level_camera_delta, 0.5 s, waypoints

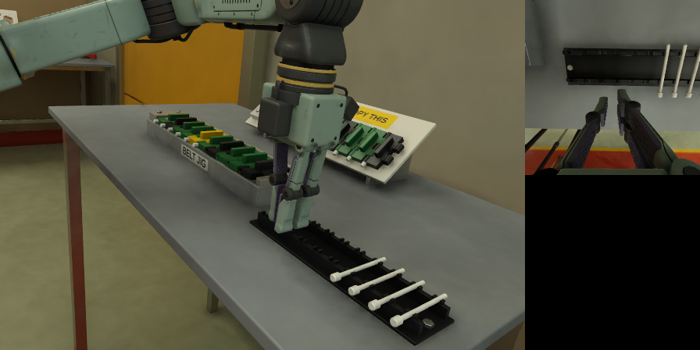R 51 207 459, -1 100 0, 60 1 -80, 16. Base. Camera 269, 4 34 94, 99 -11 0

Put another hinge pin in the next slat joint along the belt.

R550508430499500499500 B500500500
